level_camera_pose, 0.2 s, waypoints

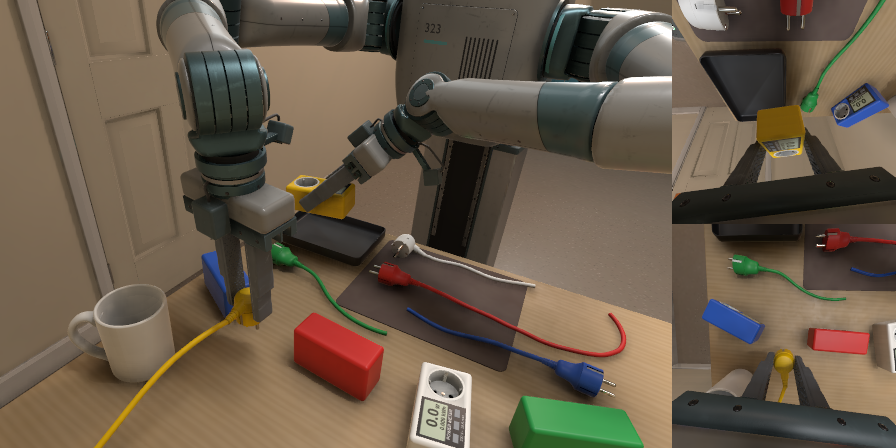R -92 343 404, 3 100 6, 80 1 -60, 36. L -17 314 662, -65 71 29, -38 3 -93, 60. Camera 434, 3 49 87, 100 -5 0
R477586351503600506580501440036 L496579415435571529462503407060

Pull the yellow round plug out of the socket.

R477586351503600506580501440000 L501587426436569535454502411050
